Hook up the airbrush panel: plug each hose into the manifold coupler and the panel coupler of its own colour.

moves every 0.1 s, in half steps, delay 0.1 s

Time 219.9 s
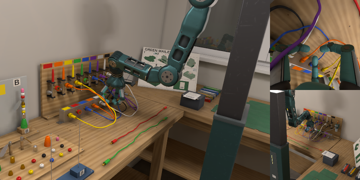C519 R486626540490598485482483403031t500476636i520512636m480512637e549571507

R584506420507456504500
R578506417506456503500
R559508406506456503500
R532508396504456504500
R504510390503456503500
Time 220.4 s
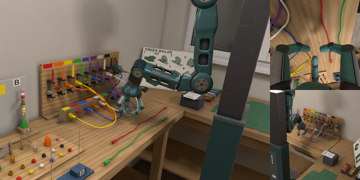C519 R506627517492599489523491403031t500476636i520512636m480512637e580571499

R481510390504456501500
R468512394504456501500
R462512399504456501500
R462508414504454501500
R468506431503452503500
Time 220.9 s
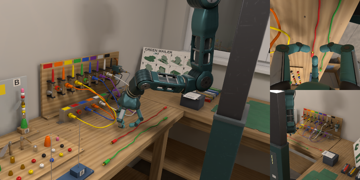C519 R502629489494599492561497421031t500476636i520512636m480512637e577572506

R475506449503450503500
R482504465504454501500
R489504483501472501500
R496506496
hold
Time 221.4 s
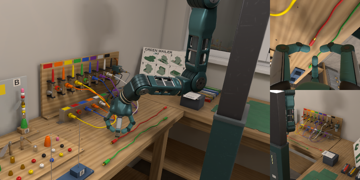C519 R497631476496600494587501451031t500476636i520512636m480512637e571572504

R500500500500500500500
hold
hold
R500516508
R500530514
R500536511
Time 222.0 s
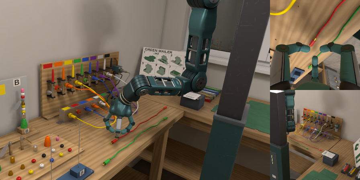C519 R496633477496600494587501451031t500476636i520512636m480512637e572572504

R499536507
R499530504
R500522500
R500514500
R500508500
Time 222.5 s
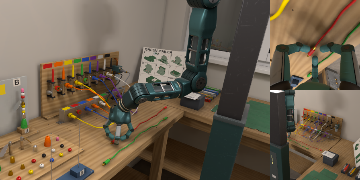C519 R496641479496600494587500451031t500476636i520512636m480512637e572572504

hold
hold
hold
Rt500505500i496498500m505497499
hold
Ri496498500m504497500
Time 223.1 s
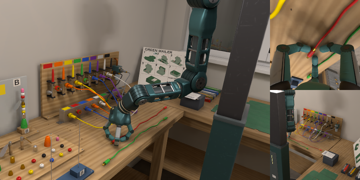C519 R496642479496600494587501451026t500479636i519511636m482511636e572572504

Rt500503500i496498500m504498500
Rt500503500i496498500m504498500
Rt500504500i496498500m504498500
Rt500499500i496498500m502499500
Ri496498500m499500500
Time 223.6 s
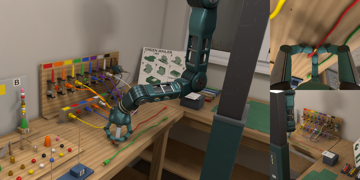C519 R496642479496600493587501451016t500483636i514508636m486508637e572572504

Rt500502499i498499499m503498498
Rt500507497i495497496m507496495
Rt500510494i491495492m512493491
Rt500511493i489494491m513493490
Rt500511494m512493491
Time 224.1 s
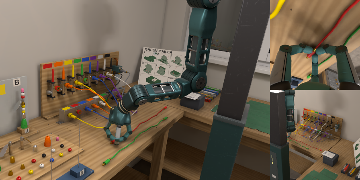C519 R496642479496600494587501451010t500483636i509505635m489506636e572572504

R500502500
R500504500
R500504500
R500500500
R500490500
R496480501
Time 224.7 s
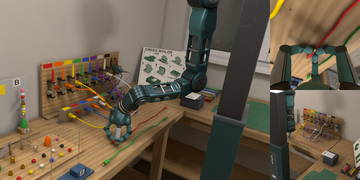C519 R496642479496600494587501451009t500483636i509505635m490506636e571572504

R489472503
R476464507499512499500
R462456512499532499500
R446458517499546499500
R435468522497550497500
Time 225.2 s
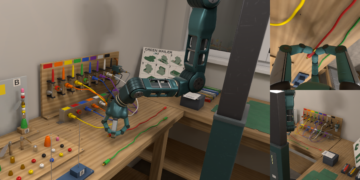C519 R492634480495600493581500442009t500483636i509505635m490506636e568573502

R429478528497550497500
R429486534497550497500
R432494539499550499500
R435498545499550499500
R439500552496550499500
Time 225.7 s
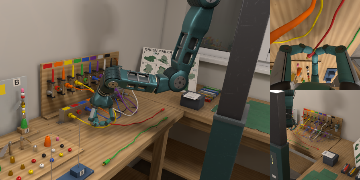C519 R473629488494600492546496411009t500483636i509505635m490506636e548571496

R447502560496550499500
R460506568497548497500
R473510572497550497500
R478514569496550499500
R484518561496550499500
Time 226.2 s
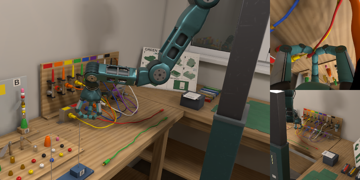C519 R460630505493599492501492400009t500483636i509505635m490506636e530565498

R486516545497550497500
R490514530497550497500
R493510518499538499500
R497506508497518500500
R500502503
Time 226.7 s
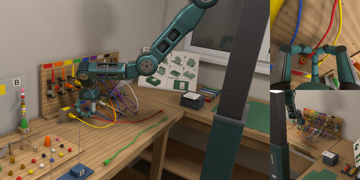C519 R457635516491599492458489410009t500483636i509505635m490506636e519559502

hold
hold
R500500500
hold
hold
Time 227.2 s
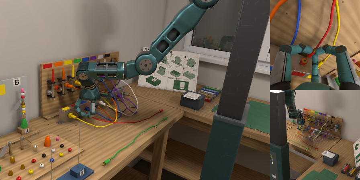C519 R457635516491599491457488411009t500483636i509505635m490506636e518559503

R496500504501498501500
R490500507503496503500
R484500510
R483500511
R483498511500498500500
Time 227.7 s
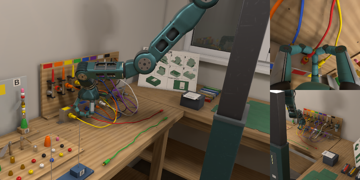C519 R455635518490599492458489410009t500483636i509505635m490506636e517558503

R483498511
R484498510
R487496507
hold
hold
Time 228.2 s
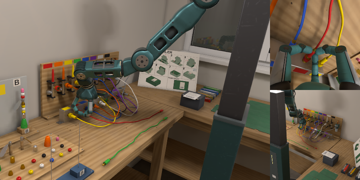C519 R453635519489599492459489409009t500483636i509505635m490506636e514556504

hold
hold
R486496508t500517490i485491486m517490484
R479494513t500522484i479488477m523487474
R473494515500498500500i478487477m524486474
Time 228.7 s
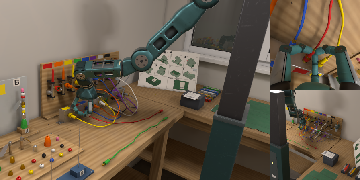C519 R453635520490599492459489409008t500483636i508505635m491505636e514556504

R469492520i479488476
R465490521
R460490522
hold
hold
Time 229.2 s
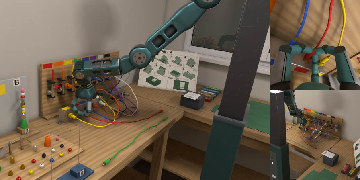C519 R451635520490599492460488409007t500483636i508504635m492505637e511553505

hold
R477494514
R487496507500502500500
R494498503
R499500501
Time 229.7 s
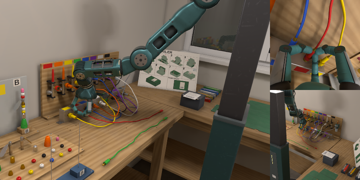C519 R451635520488599493459488409007t500483636i508504635m492505637e512555504

R501498499
R504498499
Rt500524483i478487475m524486472
hold
R503500497t500523484i479488477m523487474
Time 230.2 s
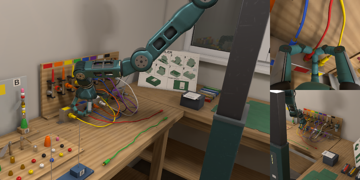C519 R451635520488599493459488409006t500483636i507504635m492505637e514556504

R504500499t500520487i483490482m519489479
Rt500520488i483490483m519489480
R503500500t500514491i490494488m512493486
R501500499t500503497i503502497m499501495
Rt500495500i512507501m489506499
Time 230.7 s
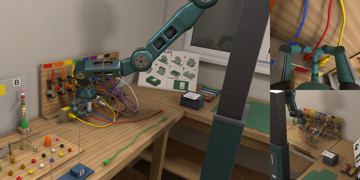C519 R451635520489599492459488409007t500483636i507504635m492505637e514556504

R501498499t500494501i514508502m487507501
R500494500t500493502i514508503m488507502
R500490500t500496501i506503501m490506502
R504480496t500499500i501501500m492504501
R513470490t500501500
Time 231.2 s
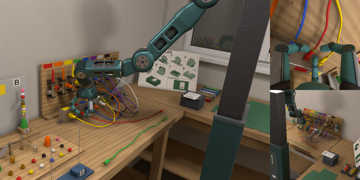C519 R453634519489599492459489409034t500475637i522513637m478513636e515556504

R531464478501494499500m501500500
R551466464503488497500m504498500
R571476450503484497500
R584486440503480500500
R595494431503478500500
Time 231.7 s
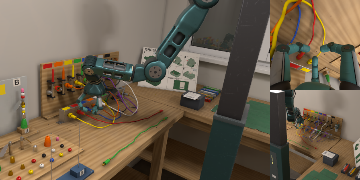C519 R465626510491599494468491406032t500476637i521512636m478512637e528564500

R604500431503480497500
R613502447503480497500
R619500472503482497500
R616500515501492499500
R607500554500506497500
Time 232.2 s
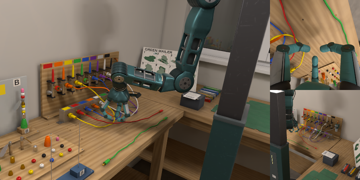C519 R495625498493600496485495401031t500476637i521512636m479512637e557572499

R596500583499524496500
R584502594499536496500
R579504599500540494500
R576506602500540494500
R574508604501540496500
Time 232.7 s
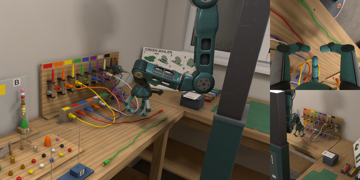C519 R519625521495600496459494409031t500476637i521512636m479512637e579572499

R573510608503540494500
R569510609503538494500
R566512609504538496500
R562514602504538496500
R557514592503538494500
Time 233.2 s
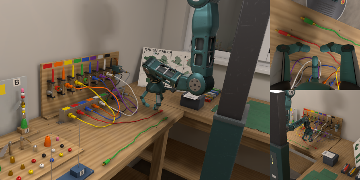C519 R538628549497600497429496429031t500476637i521512636m479512637e575572491

R549512578503538494500
R539510565504538496500
R529508550503536497500
R521506535503532497500
R510504518503520497500
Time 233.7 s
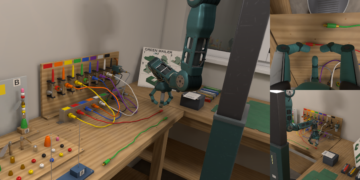C519 R549631566499600499411498454031t500476637i521512636m479512637e565573500

R503504506501508499500
hold
hold
hold
R504516499
R507530496500502500500
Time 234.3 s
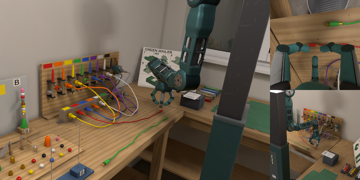C519 R551632568500600500407500463031t500476637i521512636m479512637e564573502

R507536496
R503534497
R501530499
R500522500
R500514500
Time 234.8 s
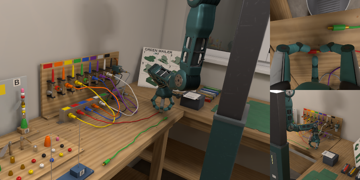C519 R552640567500600500407500464031t500476637i521512636m479512637e564573502

R500508500
hold
hold
hold
Rt500504500i496498500m505497500
hold
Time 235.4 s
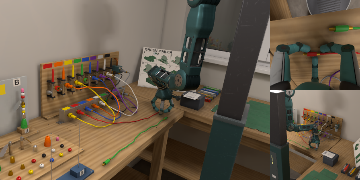C519 R552642567500600500407500464031t500477637i521512636m479512637e564573502

Rt500504500i496498500
Rt500504500i496498500m505497500
Ri496498500m505497500
Rt500504500i496498500
Rt500499499i496497500m500500499
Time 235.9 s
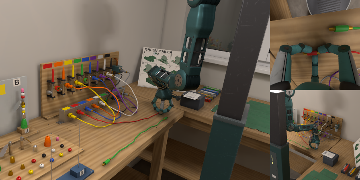C519 R552642567500600500407500464018t500482637i515509637m486508637e564573502

Rt500500499i499500500m502499499
Rt500504497i496498496m507496495
Rt500508495i492495493m512493492
Rt500510494i488493491m515492490
Rm514492490
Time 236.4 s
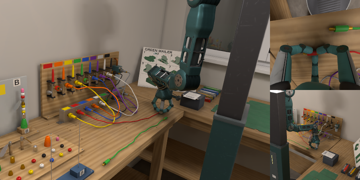C519 R552642567500600500407500464014t500484636i512507635m487508637e564573502

Rt500508495
Rm515491490
R500502500t500508495i490494492
R500506500
R500500500
R500490500
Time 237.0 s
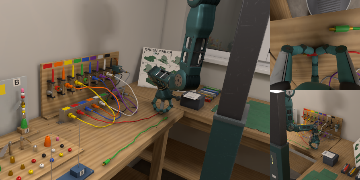C519 R552643567500600500407500464010t500487635i510506635m486508636e564573502

R500478500
R499468499
R492460491499490499500
R480454477499468499500
R465452459500452500500
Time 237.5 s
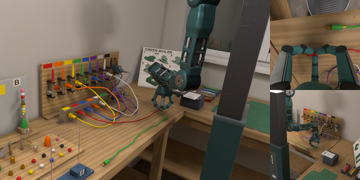C519 R551636567500600500408500461010t500487635i510506635m486508637e565573501

R448454442500448500500
R434460425500448500500
R423464413500448500500
R417466408497448500500
R414466408496450501500
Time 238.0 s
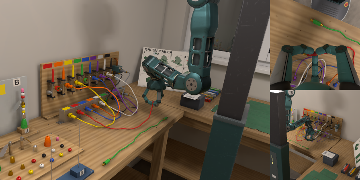C519 R536624550501600501435501424010t500487635i510506635m486508637e574572493

R414466408497448503500
R413466406499446501500
R414466405497444500500
R414466405496444501500
R409468410496448501500
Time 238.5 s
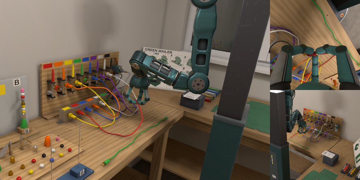C519 R514615525501600501480501402010t500487635i510506635m486508637e573572500

R400468419497452500500
R391470436497462500500
R381472454497474500500
R374476472497484500500
R370480488499490501500
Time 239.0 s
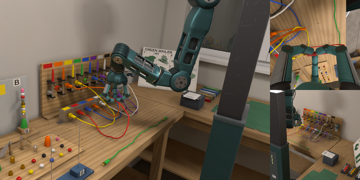C519 R487607505502600500519500402010t500487635i510506635m486508637e550571498

R371482501499490501500
R374482503499490501500
R383486506499492501500
R397494512500492503500
R414500518500490503500
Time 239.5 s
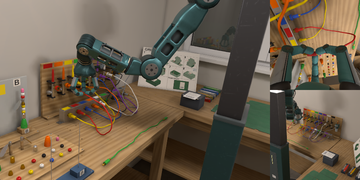C519 R453602504503600499528498404010t500487635i510506635m486508637e520560495

R433504521500490503500
R453508521499490501500
R472508517499488501500
R483504511500490503500
R493504507
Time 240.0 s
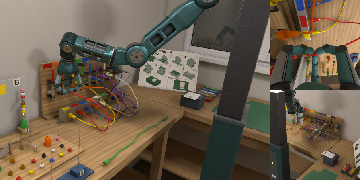C519 R436603509503600499538498408010t500487635i510506635m486508637e507550497

R496502504
R499500501
hold
hold
R494500503
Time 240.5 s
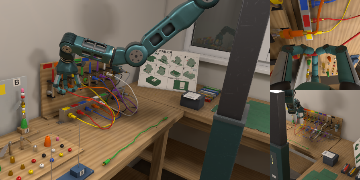C519 R435604510502600499540498408010t500487635i510506635m486508637e507550498

R486502506501500501500
R483500508
R484500510
R483498511
R484498510
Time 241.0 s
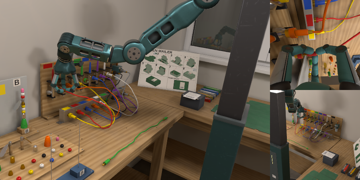C519 R432604511501600500540499408010t500487635i510506635m486508637e504547498

R487498507
hold
hold
hold
R486498508
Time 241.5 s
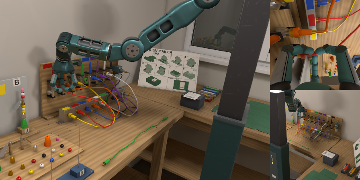C519 R431604512502600500540499408010t500488635i510505635m486508637e502546499

R480498511t500512491i484491485m523487482
R474496514500502503500t500517486i478487477m529483473
R470494515t500517485i477487476m530483472
R467494518500502503500t500517485
R467496518
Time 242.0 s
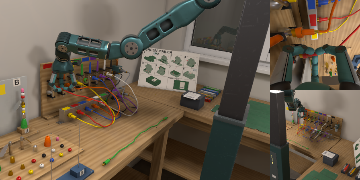C519 R429604513501600500540499408009t500489635i509505635m486508636e500543499

hold
hold
hold
R477496511500500503500
R489498506
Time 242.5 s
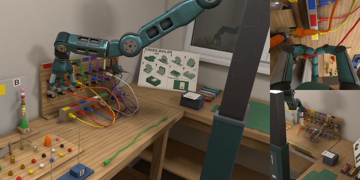C519 R429604513502600499539499408008t500490635i509505635m486508636e499542499

R493498501500498503500
R499500499
R501500499
R503500497
hold
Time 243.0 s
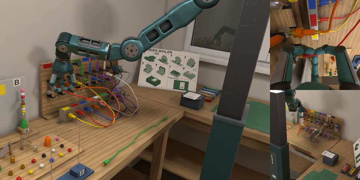C519 R429604513501600500540499408008t500490635i508505635m486508636e502545499

R501498496
hold
hold
Rt500509493i488493489m517490488
R501500499t500500501i499500500m501499500
